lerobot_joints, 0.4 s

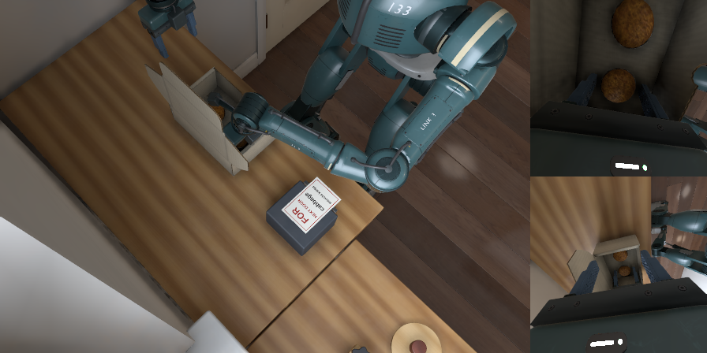R joints 100 60 -82 102 -75 100 -45, 442 -275 200, 0 15 -99, -100 0 0, 75. L joints 74 9 -81 84 78 -80 -17, 454 -78 22, 0 -25 -97, -100 0 0, 75. Torso joints 363. Base. Camera 808 377 1239, -25 -25 -93, -72 70 0
{"right_j1.pos": 100.4, "right_j2.pos": 60.3, "right_j3.pos": -81.8, "right_j4.pos": 101.9, "right_j5.pos": -75.1, "right_j6.pos": 99.7, "right_j7.pos": -45.2, "right_grip.pos": 68, "left_j1.pos": 73.9, "left_j2.pos": 8.7, "left_j3.pos": -81.0, "left_j4.pos": 83.7, "left_j5.pos": 77.6, "left_j6.pos": -80.4, "left_j7.pos": -16.8, "left_grip.pos": 68, "t1.pos": 363.1, "forward.pos": 0.0, "left.pos": 0.0, "turn_left.pos": 0.0}

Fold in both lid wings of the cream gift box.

{"right_j1.pos": 100.4, "right_j2.pos": 60.3, "right_j3.pos": -81.8, "right_j4.pos": 101.9, "right_j5.pos": -75.1, "right_j6.pos": 99.7, "right_j7.pos": -45.2, "right_grip.pos": 68, "left_j1.pos": 80.8, "left_j2.pos": 7.9, "left_j3.pos": -75.3, "left_j4.pos": 84.9, "left_j5.pos": 83.2, "left_j6.pos": -88.1, "left_j7.pos": -14.8, "left_grip.pos": 68, "t1.pos": 363.2, "forward.pos": -0.1, "left.pos": -0.1, "turn_left.pos": 0.0}
